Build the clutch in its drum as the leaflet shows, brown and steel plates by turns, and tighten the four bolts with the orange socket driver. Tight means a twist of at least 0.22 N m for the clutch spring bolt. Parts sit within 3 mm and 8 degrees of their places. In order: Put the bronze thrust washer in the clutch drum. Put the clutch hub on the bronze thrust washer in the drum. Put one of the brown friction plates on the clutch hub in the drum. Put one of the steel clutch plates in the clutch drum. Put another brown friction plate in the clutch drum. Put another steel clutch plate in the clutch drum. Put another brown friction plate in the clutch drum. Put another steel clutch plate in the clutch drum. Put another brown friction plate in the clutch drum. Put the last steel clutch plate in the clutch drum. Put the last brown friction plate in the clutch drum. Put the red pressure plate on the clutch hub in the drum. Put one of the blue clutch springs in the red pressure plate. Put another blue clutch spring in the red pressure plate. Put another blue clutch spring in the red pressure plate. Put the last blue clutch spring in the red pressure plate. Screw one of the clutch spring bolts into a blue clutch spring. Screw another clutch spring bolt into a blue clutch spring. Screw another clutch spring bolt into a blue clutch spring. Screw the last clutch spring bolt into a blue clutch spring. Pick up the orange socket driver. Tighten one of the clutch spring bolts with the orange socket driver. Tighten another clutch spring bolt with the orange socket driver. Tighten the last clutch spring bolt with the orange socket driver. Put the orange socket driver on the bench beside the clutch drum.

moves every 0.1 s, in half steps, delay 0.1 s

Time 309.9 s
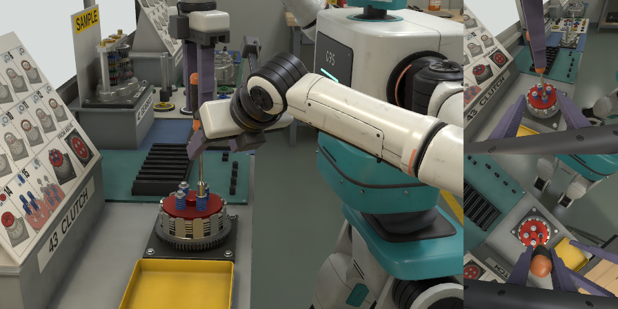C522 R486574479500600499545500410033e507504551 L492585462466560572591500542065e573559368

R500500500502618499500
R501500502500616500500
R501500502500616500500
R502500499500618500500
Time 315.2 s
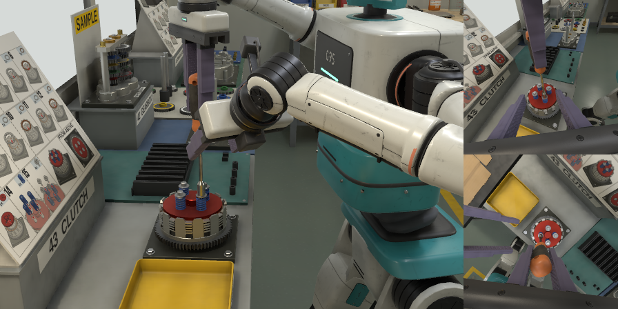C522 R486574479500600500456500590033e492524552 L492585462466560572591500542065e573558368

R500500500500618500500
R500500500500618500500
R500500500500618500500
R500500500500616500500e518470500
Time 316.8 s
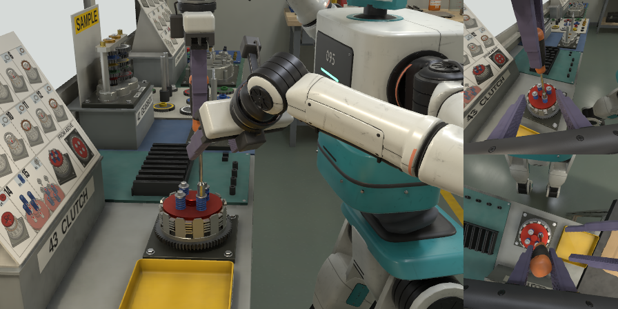C522 R485575479500600499501499400033e510501550 L492585462466560572591500542065e573558368

R503500500502618499500
R502500499502618499500e528484484
R500500500502606499500e508496493
R500500500499582498500e497502500
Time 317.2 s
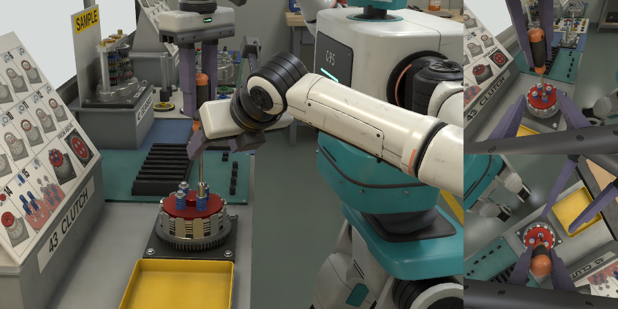C522 R486575479500600500422500437033e518496546 L492585462466560572591500542065e573558368

R500500500499558498500
R500500500500536500500
R502500499500518500510
R500500500500508500507
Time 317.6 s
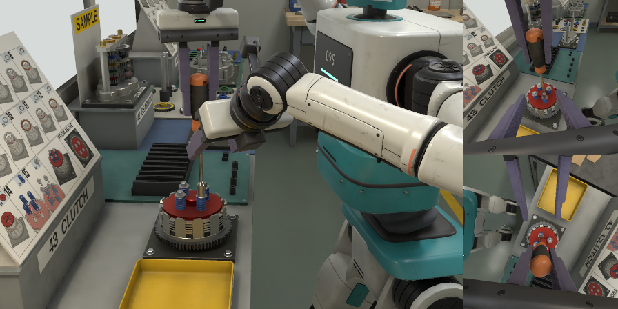C522 R486575479500600500402500480033e519496545 L492585462466560572591500542065e573559368

hold
hold
R500500500499476498500
R500500500499432498500
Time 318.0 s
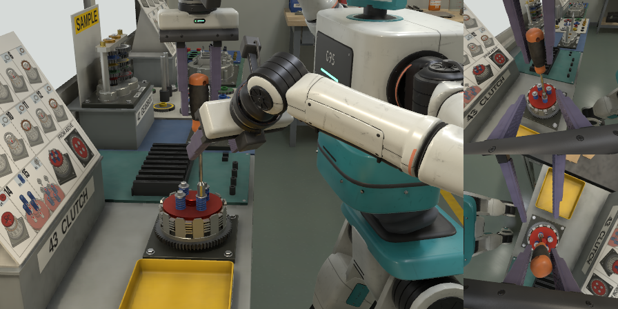C522 R486575479500600500401500483040e520495545 L492585462466560572591500542065e573559368

R500500500500398500500
R500502500500388500500
R500500500500386500500
R500500500500386500500
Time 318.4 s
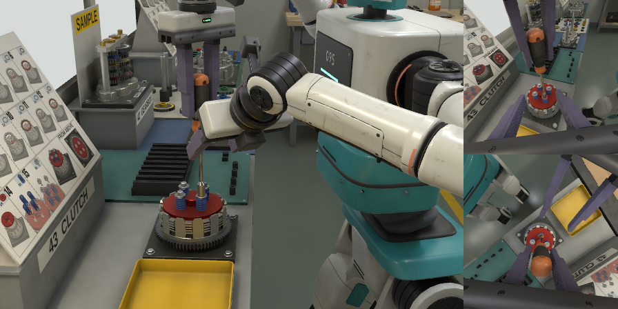C522 R486575479500600500433500426040e513500549 L492585462466560572591500542065e573559368

R500500500500386500500
R500500500500386500500e475522508
R500500500500386500500
R500500500500386500500
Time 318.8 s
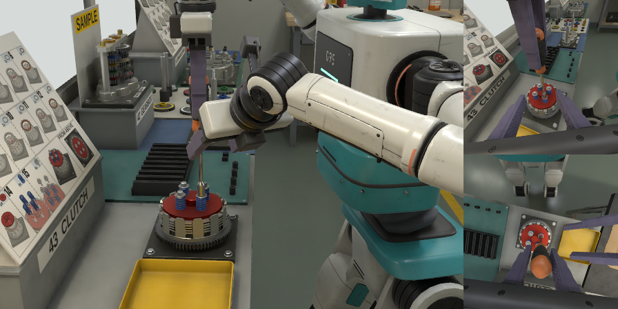C522 R486575479501600500514500401040e506505551 L492585462466560572591500542065e573559368

R500502500500386500500
R500502500500386500500
R500500500500386500500
R500500500500386500500e484522503
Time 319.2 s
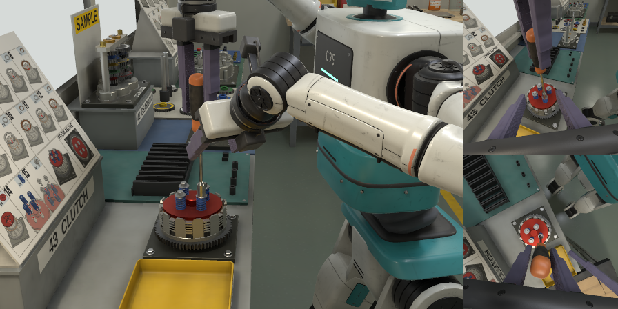C522 R486575479500600500585500447040e500512552 L492585462466560572591500542065e573558368

R500500500500386500500
R500500500500386500500
R500500500500386500500
R500500500500386500500
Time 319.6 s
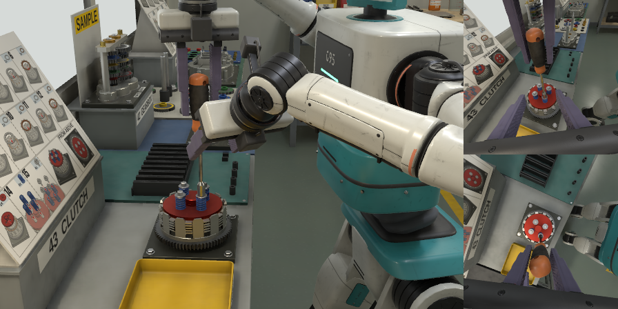C522 R486575479500600500595500531040e496517553 L492585462466560572591500542065e573559368

R500500500500386500500e488520495
R500500500502386499500
R500500500502386499500
R500502500500386500500
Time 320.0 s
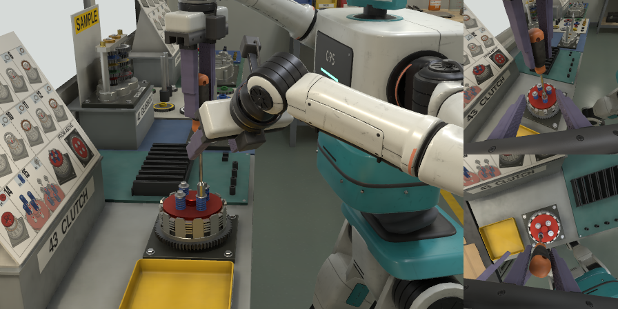C522 R486575479500600500537500593040e493522552 L492585462466560572591500542065e573558368

R500502500500386500500e497508500
R500500500500386500500e503494500
R502498499500408500500
R500500500500454500500
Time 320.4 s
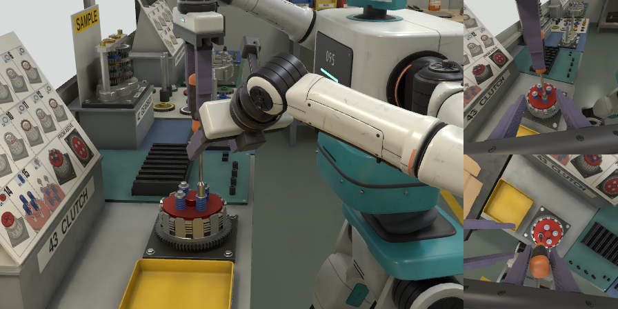C522 R486575479500600500453500588040e492525552 L492585462466560572591500542065e573559368

hold
R500500500
hold
R500500500500500500460
R500500500
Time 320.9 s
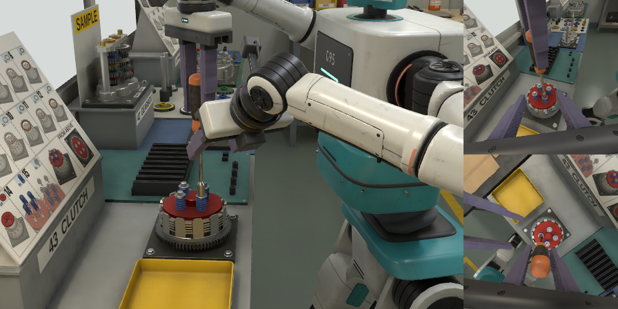C522 R486575479500600500436500577040e491526552 L492585462466560572591500542065e573558368

hold
hold
hold
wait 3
R500500500500522500500
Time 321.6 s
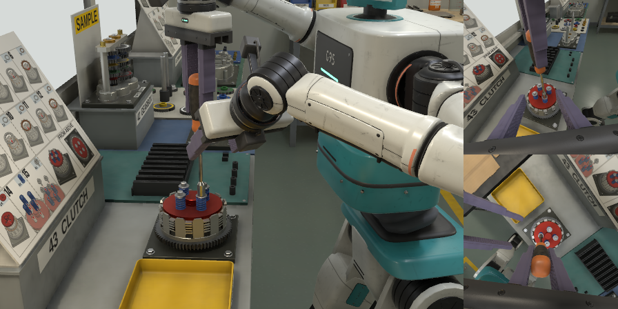C522 R486575479500600500436500577029e491526552 L492585462466560572591500542065e573558368

R500500500500570500500
R500500500500604500500
R500500500501616502500e514472504
R500500500500618500500
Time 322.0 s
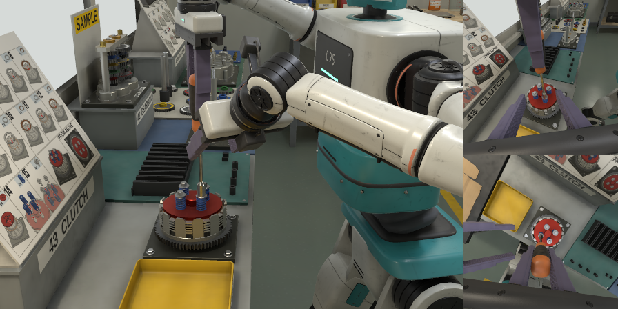C522 R486575479500600500476500597029e492524552 L492585462466560572591500542065e573558368

R500500500500618500500
R500500500500618500500e517472501
R500500500500616500500
R501500502500616500500
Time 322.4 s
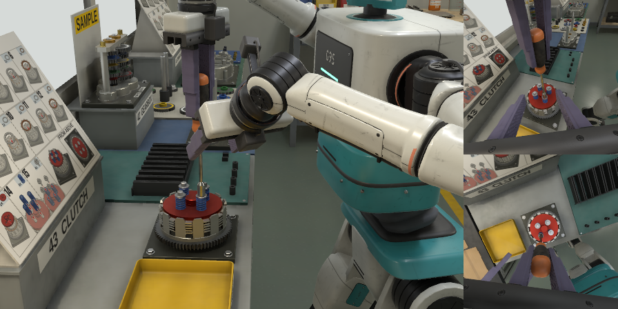C522 R486575479500600500561500579029e496517553 L492585462466560572591500542065e573558368

R501500502500618500500
R500500500502618499500e523470496
R500500500502618499500
R501500502502618499500
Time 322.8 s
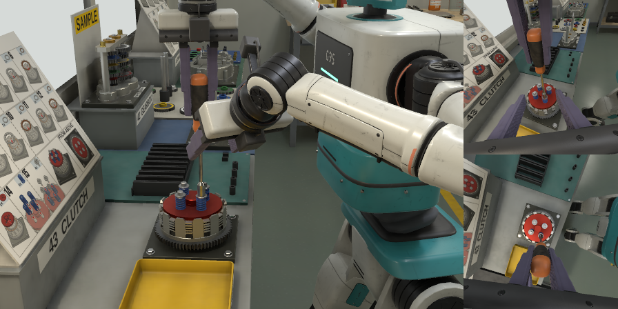C522 R485575479500600500600500501029e500511553 L492585462466560572591500542065e573558368

R501500502500616500500
R501500502502616499500e529472491
R502500499502618499500
R503500500502618499500
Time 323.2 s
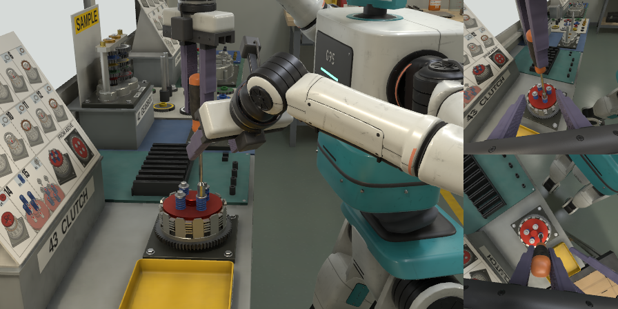C522 R485575479500600500564500423029e505505552 L492585462466560572591500542065e573558368

R503500500500616500500
R501500502500614500500e535474485
R500500500502608499500
R502500499502592499500
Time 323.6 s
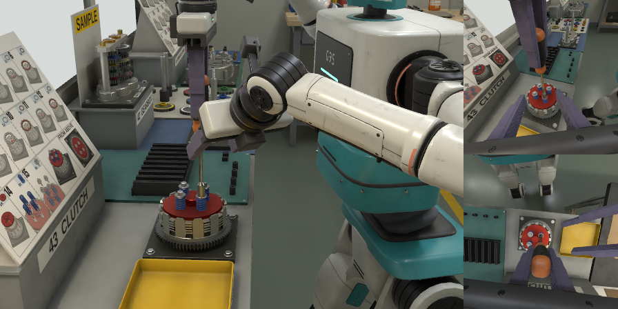C522 R486575479500600500480500402029e512500549 L492585462466560572591500542065e573558368

R502500499500570500500
R500500500500556500500
R500500500499550498500
R500500500500550500500e502498499
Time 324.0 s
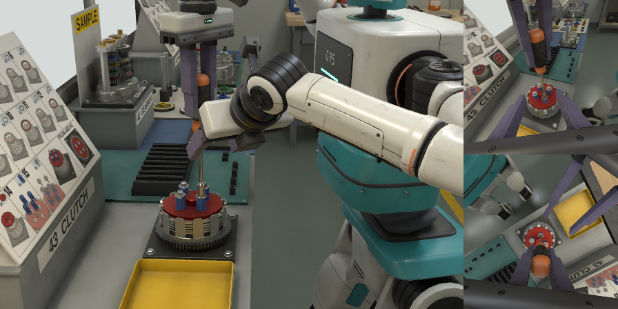C522 R486575479500600500430500429029e517497546 L492585462466560572591500542065e573558368

R500500500500550500500
R500500500499546498500e498502501
R500500500500534500500e495504504
R500500500500522500500
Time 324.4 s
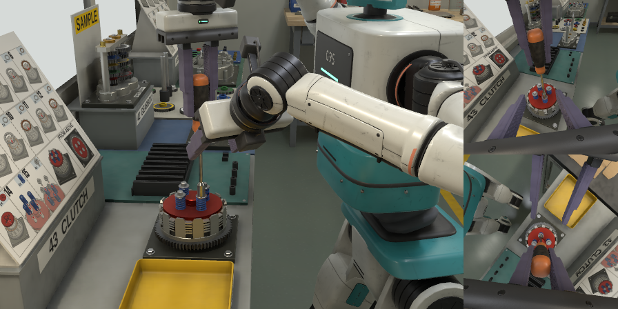C522 R486575479500600500409500458029e518496546 L492585462466560572591500542065e573558368

R500500500500498500500 L500500500
hold
hold
hold
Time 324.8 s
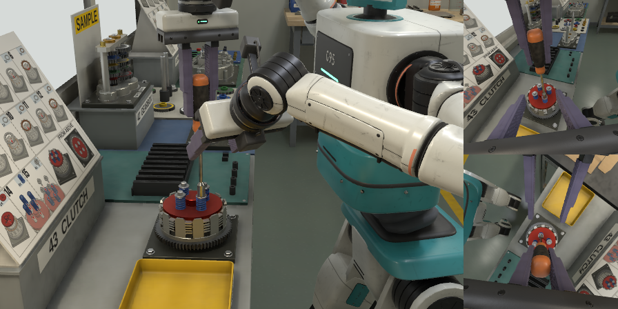C522 R486575479500600500408500461029e517497546 L492585462466560572591500542065e573559368

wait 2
R500496500
R500492500
R500490500
R500490500
R500490500
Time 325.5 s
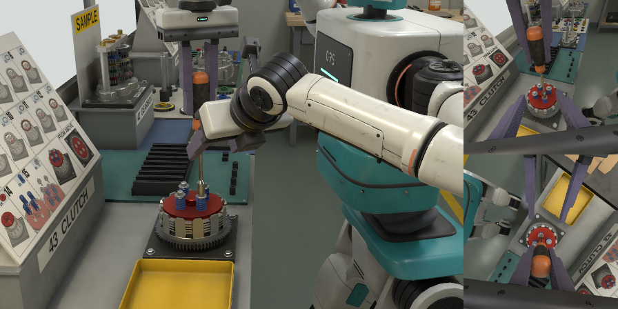C522 R486574479500600500408500461029e517497546 L492585462466560572591500542065e573559368

R500490500
hold
hold
hold
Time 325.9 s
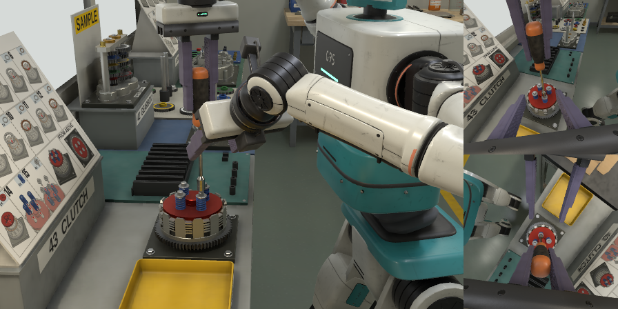C522 R486572479500600500408500461029e518496547 L492585462466560572591500542065e573559368

R500482500500456500500
R500466500500412500500e482510513
R498476501499398498500e478514514
R498492504497398500500
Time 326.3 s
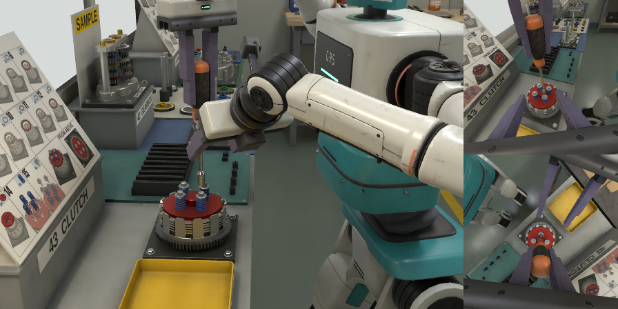C522 R486568479500600500426500433029e516498548 L492585462466560572591500542065e573559368

R495498510494398502500
R493498517491398502500
R490498525487398506500
R486498533481398509500
